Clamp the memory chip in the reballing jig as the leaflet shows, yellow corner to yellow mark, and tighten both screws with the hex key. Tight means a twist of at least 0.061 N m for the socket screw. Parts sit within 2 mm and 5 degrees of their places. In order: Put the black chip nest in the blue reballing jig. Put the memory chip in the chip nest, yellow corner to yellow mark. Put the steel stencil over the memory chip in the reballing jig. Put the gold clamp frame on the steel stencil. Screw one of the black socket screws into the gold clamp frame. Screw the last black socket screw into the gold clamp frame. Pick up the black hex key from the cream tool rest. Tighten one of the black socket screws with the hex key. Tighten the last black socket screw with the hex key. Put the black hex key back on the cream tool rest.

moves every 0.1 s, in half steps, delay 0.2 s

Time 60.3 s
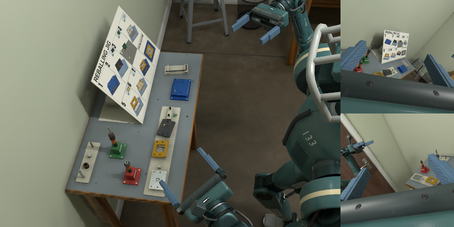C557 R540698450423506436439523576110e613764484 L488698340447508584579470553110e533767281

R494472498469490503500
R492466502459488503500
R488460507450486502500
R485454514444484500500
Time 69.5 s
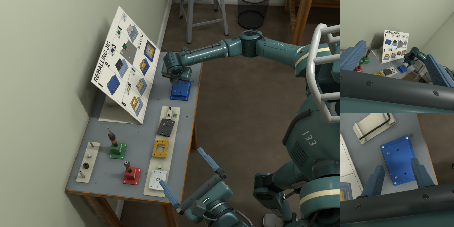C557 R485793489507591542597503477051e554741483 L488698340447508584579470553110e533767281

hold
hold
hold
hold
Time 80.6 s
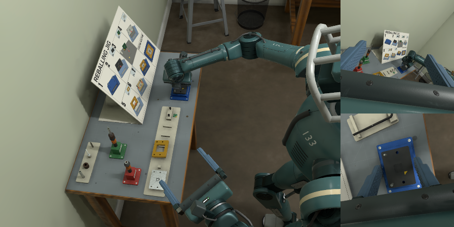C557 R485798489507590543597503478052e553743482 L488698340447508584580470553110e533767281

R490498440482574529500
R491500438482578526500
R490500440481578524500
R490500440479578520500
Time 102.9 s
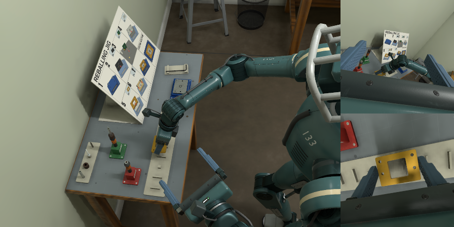C557 R463796418467594498515507599075e541748464 L488698340447508584580470553110e533767281

R532500602502502504500
R531500606504500505500
R530500605504500505500
R531500604504500505500
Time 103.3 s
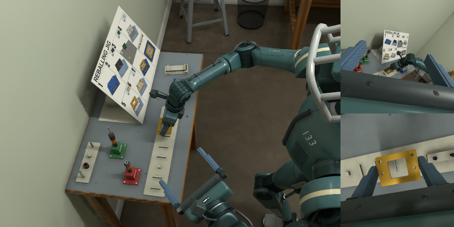C557 R469795439463593501515505599075e553747479 L488698340447508584580470553110e533767281

R531500606504500505500
R531500606504502505500
R531500604504502505500
R531500604505500506500
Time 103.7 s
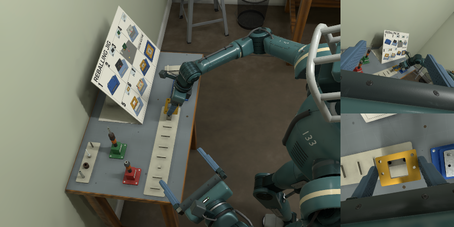C557 R476795462460591503516503599075e567743491 L488698340447508584580470553110e533767281

R530500601505500506500
R526502590
R518510563503502502500
R509516533
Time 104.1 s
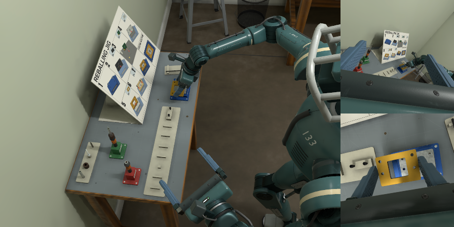C557 R482795484456590506516501599075e579737498 L488698340447508584580470553110e533767281

R505514513
hold
hold
hold
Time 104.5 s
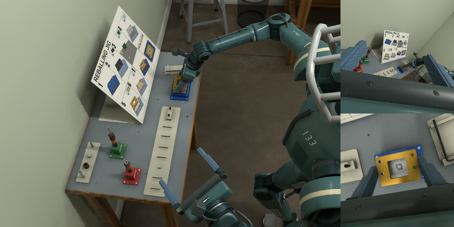C557 R484797489456589507516500599075e581737498 L488698340447508584579470553110e533767281

hold
R497504501497498501500
R497508501
R497512501
R499514502
R502516501
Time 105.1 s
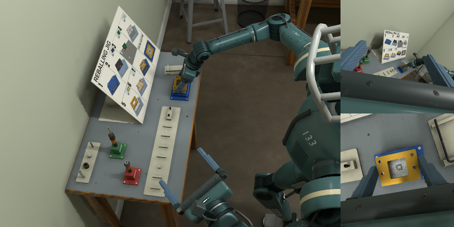C557 R483799489456589506515501599075e581738498 L488698340447508584579470553110e533767281

R500516500
hold
hold
R500500500
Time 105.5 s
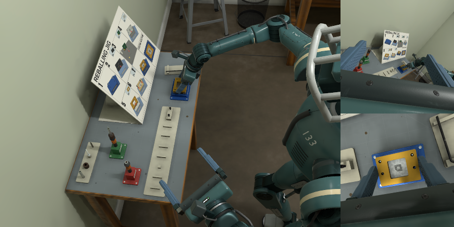C557 R483802489456589506515501599075e581739498 L488698340447508584579470553110e533767281

hold
R500500500500500500514
R500500500500500500510
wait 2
R500498500
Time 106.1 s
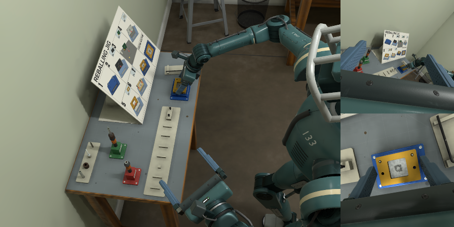C557 R483802489456589506516501599085e581739497 L488698340447508584579470553110e533767281

R498482496497504498500
R495468487495510494460
R487474462484530484460
R476488435475554473460
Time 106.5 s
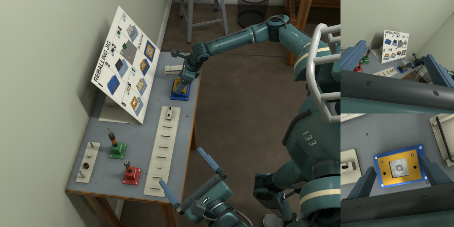C557 R483799488457590506518502598080e580738498 L488698340447508584579470553110e533767281

R470498419472568466460
R470500416476572464460
R472500420483570464467
R475504427488564468500
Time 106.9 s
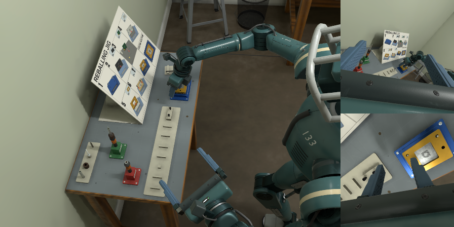C557 R478797474478597503557511581044e566742491 L487698340447508584579470553110e533767281

R483514450493544478500
R493522475498524489500
R497516491499510494500
hold
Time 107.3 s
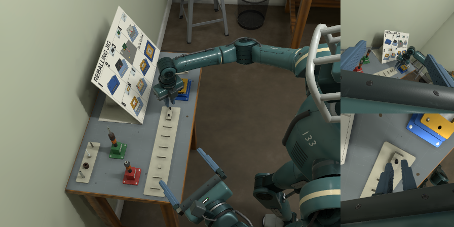C557 R474799461499600500586501551016e548744477 L487698340447508584579470553110e533767281

hold
hold
hold
R501510503502500501500
R501518503
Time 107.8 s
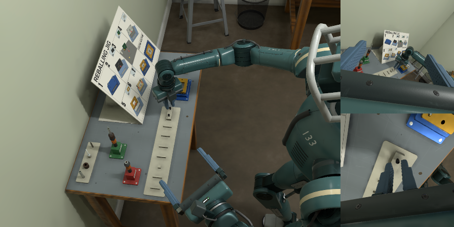C557 R473800460500600500587500549016e547744475 L488698340447508584579470553110e533767281

R502518501
R500514500
R500508500
hold
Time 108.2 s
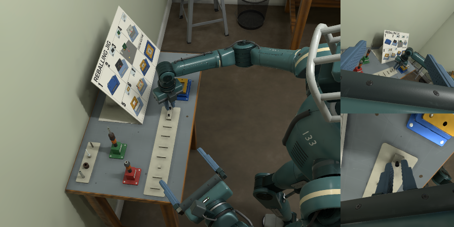C557 R473803460500600500587500549016e547745475 L488698340447508584579470553110e533767281

hold
R500500500500500500484
hold
hold
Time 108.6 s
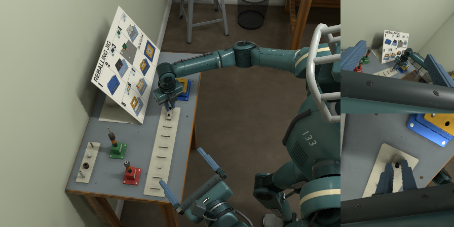C557 R473804460500600500587500549016e547746474 L488698340447508584579470553110e533767281

hold
hold
hold
R500490500
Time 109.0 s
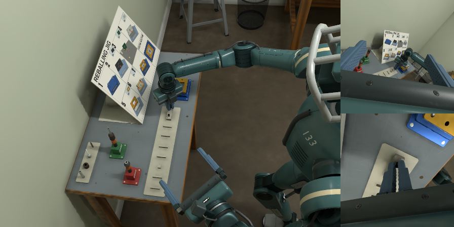C557 R473804460500600500587500549006e547746474 L488698340447508584580470553110e533767281

R499474502
R501456503e498476513
R505450506500496500500
R519460532500480500500
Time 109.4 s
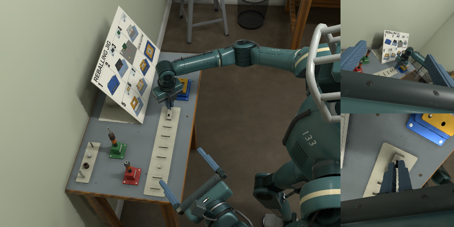C557 R473798461500600501587500549006e547743476 L488698340447508584579470553110e533767281

R533478561500462500500
R542492580498450499500
R542498580498448499500
R530504562500462500500
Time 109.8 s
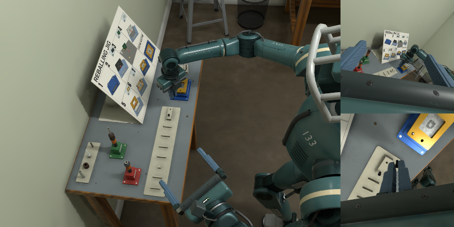C557 R480793472500600500572500569006e554740484 L488698340447508584580470553110e533767281

R518510534500478500500
R509510516
hold
hold
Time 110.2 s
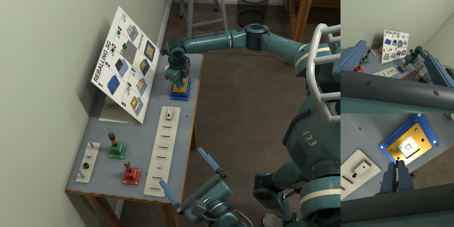C557 R484794481500600500557500582006e559739488 L488698340447508584580470553110e533767281

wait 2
R499506497502498501500
R498512496
R499514497
R500512500
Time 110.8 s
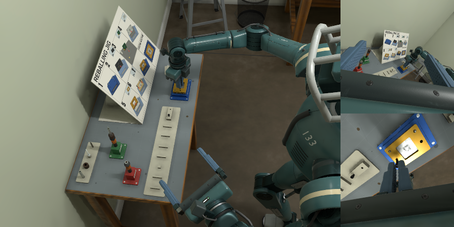C557 R485795481500600500557500583006e559739488 L488698340447508584579470553110e533767281

R500508500
hold
hold
hold
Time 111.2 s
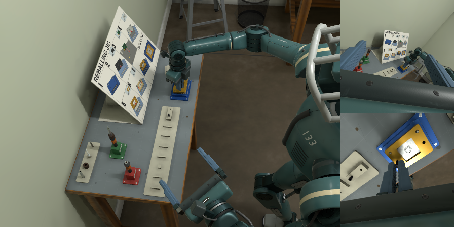C557 R484797481500600500556500583006e559740488 L488698340447508584579470553110e533767281

R500502500
R500506500
R500510500
R502512501
R502512501
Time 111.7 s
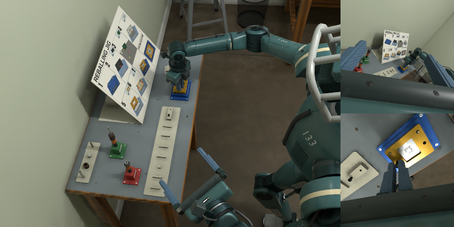C557 R484798481500600500556500583006e559740488 L488698340447508584579470553110e533767281

R500514500
R500516500
hold
hold
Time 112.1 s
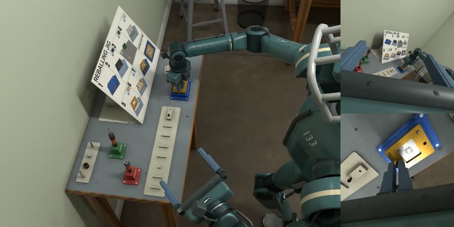C557 R484798481499600500556500583006e559741487 L488698340447508584580470553110e533767281

R502506501
R502496501
R500494500
R498496499
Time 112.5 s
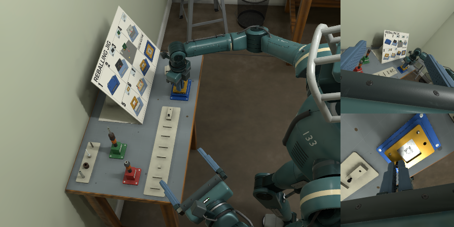C557 R484798481500600500556500583006e559740488 L487698340447508584579470553110e533767281

R498502499
R499506502
R500506500
R500506500
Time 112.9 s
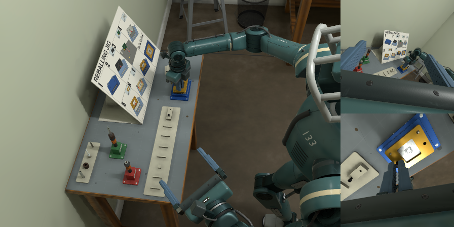C557 R484798481500600500556500583006e559740487 L488698340447508584579470553110e533767281

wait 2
R500500500
R500496500
R501494498
R504496498
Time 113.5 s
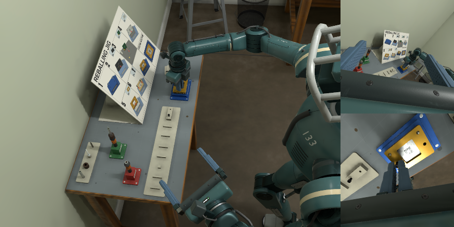C557 R484798481500600500556500583006e559740487 L488698340447508584579470553110e533767281

R503502499
R500506500
R500506500
R500506500
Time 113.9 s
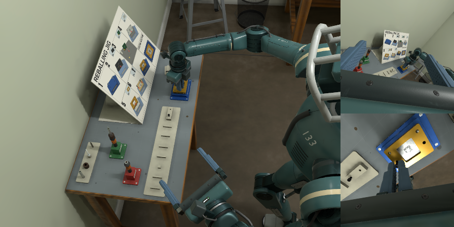C557 R485798481500600500557500583006e559741488 L488698340447508584579470553110e533767281

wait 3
R500500500
R500496500
hold
R498496499
R498500499
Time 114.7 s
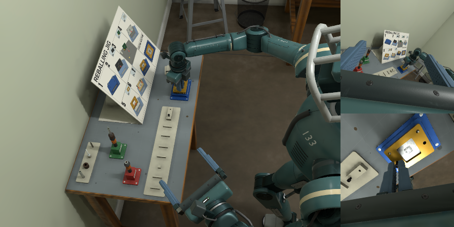C557 R485798481500600500556500583006e559740488 L488698340447508584579470553110e533767281

R498506499
R500508500
R500506500
hold
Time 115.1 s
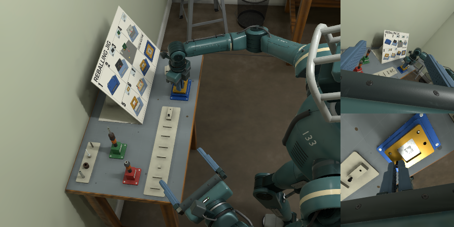C557 R484798481500600500557500582006e559741487 L488698340447508584580470553110e533767281

hold
R500502500
R500496500
R502496501
hold
R501502503
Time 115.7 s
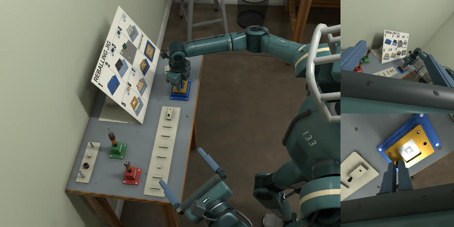C557 R484798481500600500556500583006e559740487 L488698340447508584579470553110e533767281

R501506503
R500508500
R500506500
hold
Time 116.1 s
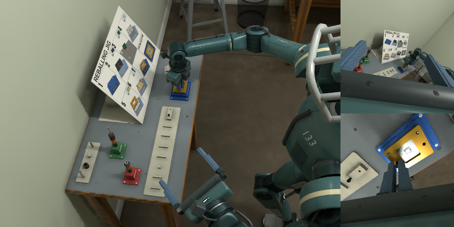C557 R485799481500600500556500583006e559741487 L488698340447508584579470553110e533767281

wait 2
R500502500
R500504500
R500506500
R500506500
